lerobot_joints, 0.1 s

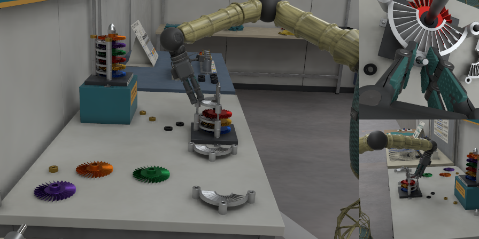R joints 117 47 57 97 -58 -95 39, 687 -293 151, -42 -3 -91, -6 100 0, 18. Torso joints 564. Base. Camera 637 1351 579, 6 -95 -30, -100 -8 3
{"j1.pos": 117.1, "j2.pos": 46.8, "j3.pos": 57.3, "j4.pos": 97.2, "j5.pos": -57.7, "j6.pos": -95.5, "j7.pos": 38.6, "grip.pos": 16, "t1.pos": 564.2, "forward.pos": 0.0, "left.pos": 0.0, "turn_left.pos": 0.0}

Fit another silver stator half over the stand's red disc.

{"j1.pos": 115.7, "j2.pos": 46.8, "j3.pos": 56.7, "j4.pos": 97.5, "j5.pos": -58.8, "j6.pos": -93.8, "j7.pos": 38.5, "grip.pos": 0, "t1.pos": 564.3, "forward.pos": 0.0, "left.pos": 0.0, "turn_left.pos": 0.0}
